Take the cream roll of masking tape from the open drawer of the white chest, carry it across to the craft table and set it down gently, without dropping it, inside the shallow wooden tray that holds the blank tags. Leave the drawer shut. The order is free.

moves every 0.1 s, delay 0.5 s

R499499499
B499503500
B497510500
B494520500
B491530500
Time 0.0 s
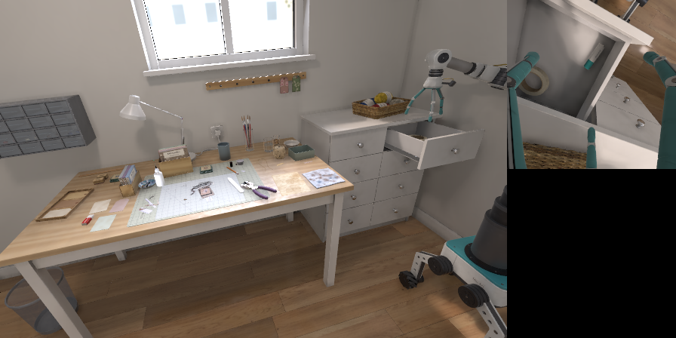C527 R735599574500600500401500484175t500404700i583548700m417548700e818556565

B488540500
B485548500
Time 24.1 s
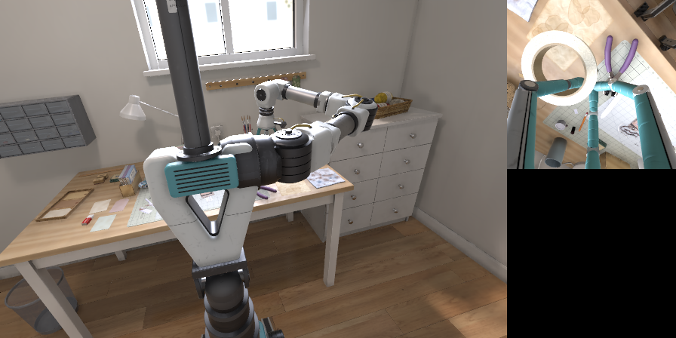C527 R503609500496599514410502457006t500482697i503505697m499505696e575553442

B498575502
B497577502
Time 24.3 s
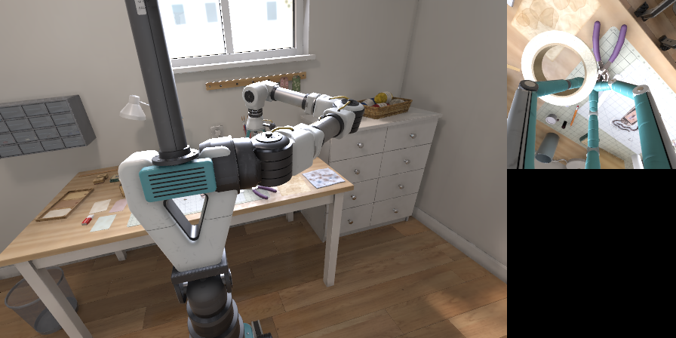C527 R490609497496599514410502457006t500482697i503505697m499505696e562553439

B497578502
B497578502
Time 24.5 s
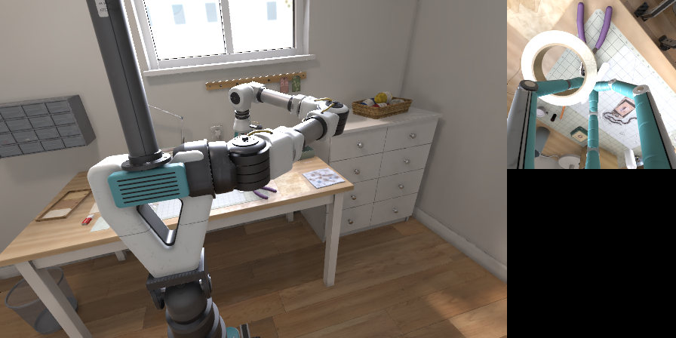C527 R476609494496599513410502456006t500482697i503505697m499505696e548553436

B497577503
B497576503
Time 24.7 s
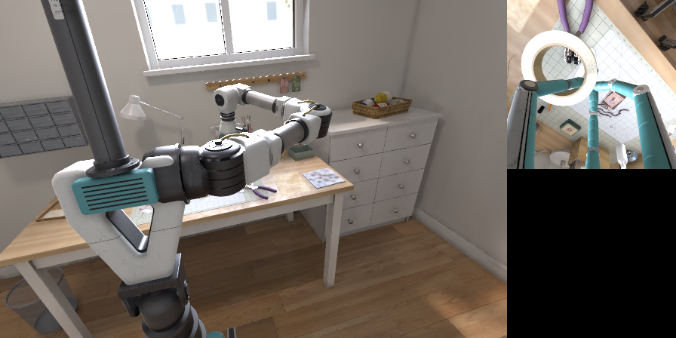C527 R457609489496599514410502456006t500482697i503505697m499505696e533553433

B497575502
B497573502
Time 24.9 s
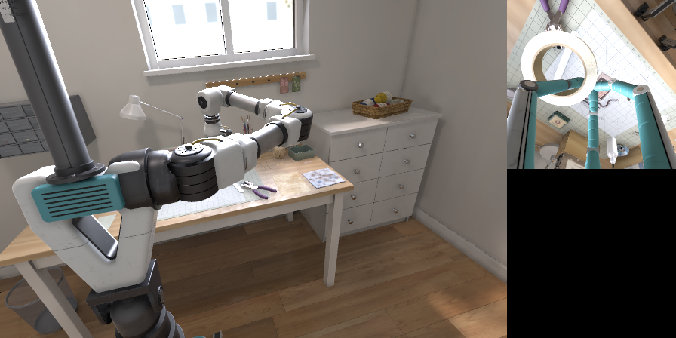C527 R441609486496599513410502456006t500482697i503505697m499505696e517553429

B497571502
B498567502
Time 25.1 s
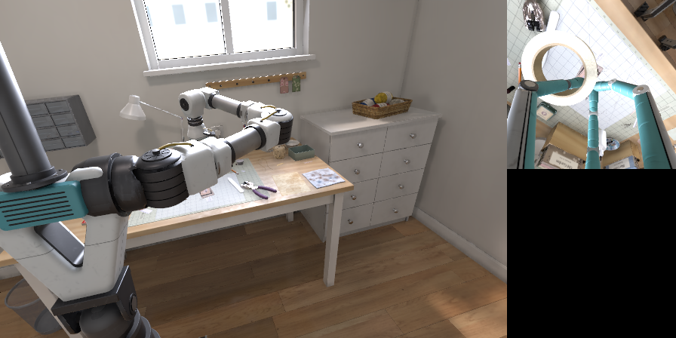C527 R428609483496599514410502456006t500482697i503505697m499505696e501553426

B498564502
B498560502
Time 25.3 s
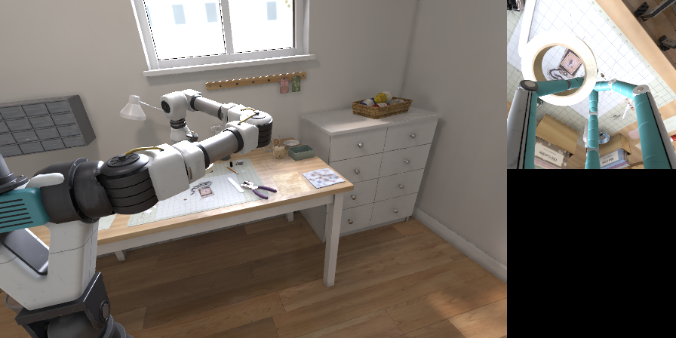C527 R413609479496599513411502455006t500482697i503505697m499505696e486553422

B498556502
B498550502
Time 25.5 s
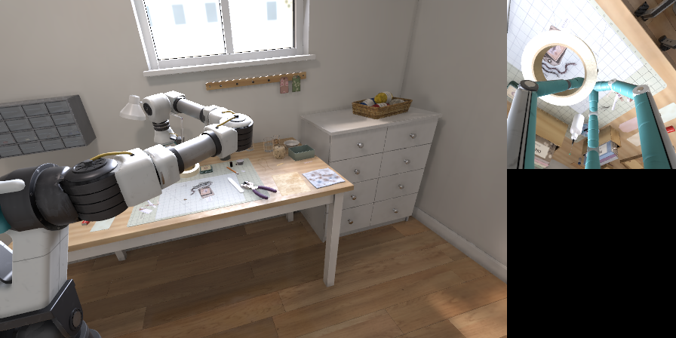C527 R394609474496599513411502455006t500482697i503505697m499505696e471553418

B498545501
B498540501
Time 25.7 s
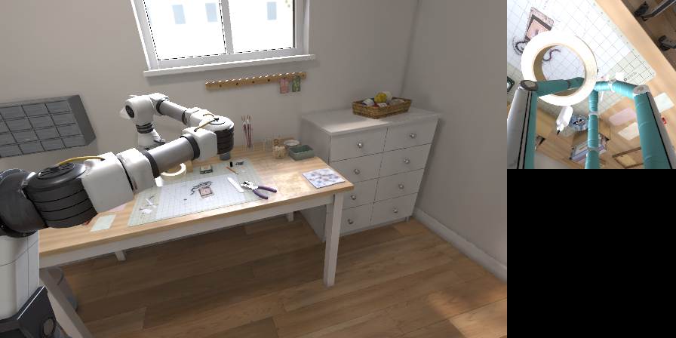C527 R384609472496599514411503455006t500482697i503505697m499505696e458553415

B499534501
B499528501
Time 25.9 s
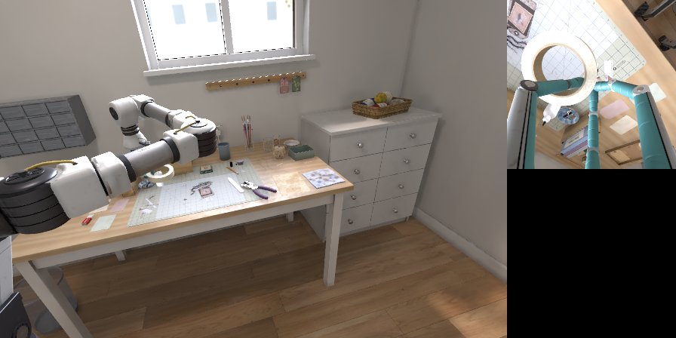C527 R372609469496599513411502454006t500482697i503505697m499505696e447553413

B499521501
B499515500
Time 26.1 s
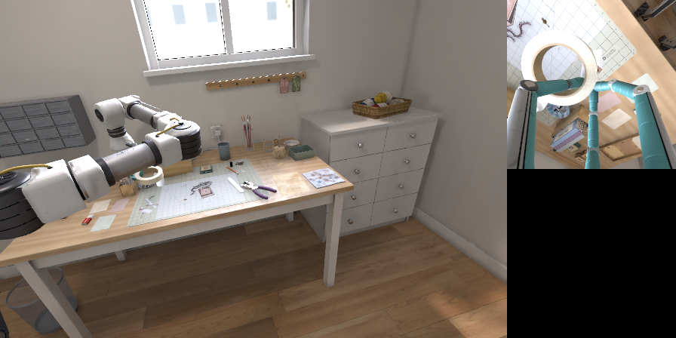C527 R359609466496599513411503454006t500482697i503505697m499505696e437553410

B500508500
hold
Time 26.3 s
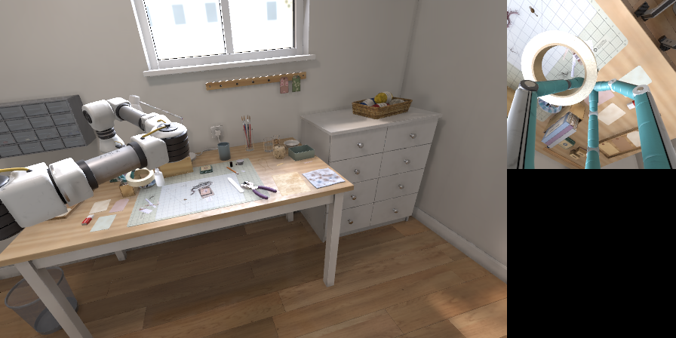C527 R354609464496599513411502454006t500482697i503505697m499505696e430553408

hold
hold
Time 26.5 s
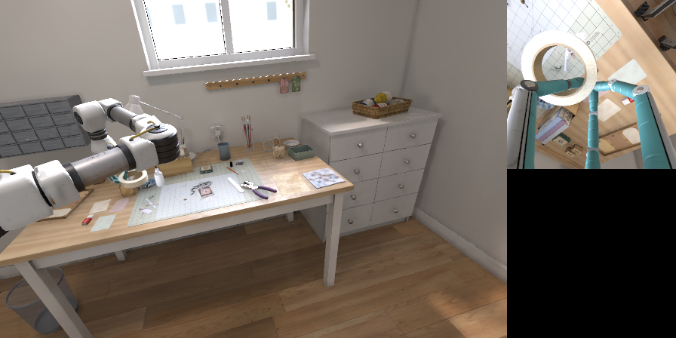C527 R347609463496599513411503454006t500482697i503505697m499505696e425553407

hold
hold
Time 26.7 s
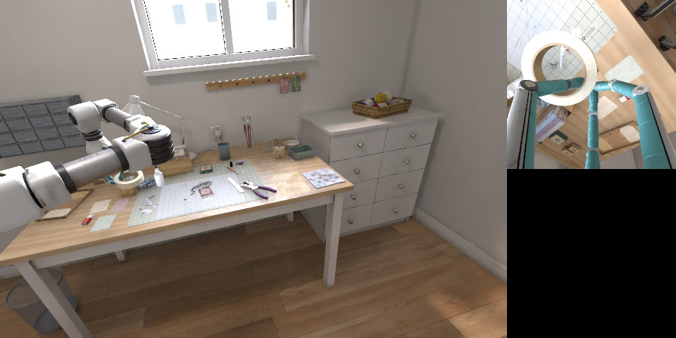C527 R346609462496599513411503454006t500482697i503505697m499505696e424553406

R478502503500496499500
R460506507499493498500
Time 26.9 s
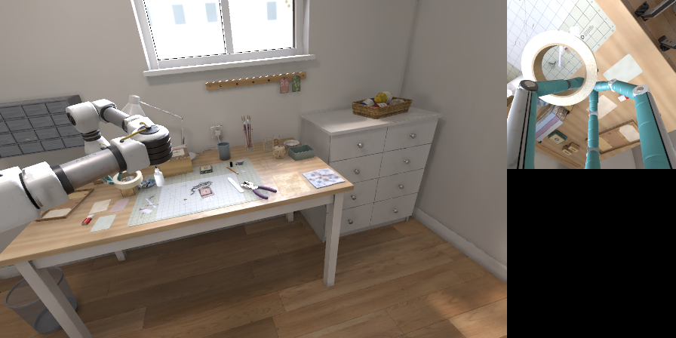C527 R345609462496599513411502454006t500482697i503505697m499505696e424553406

R443510511499489497500
R438512512499489497500t501547477i475467478
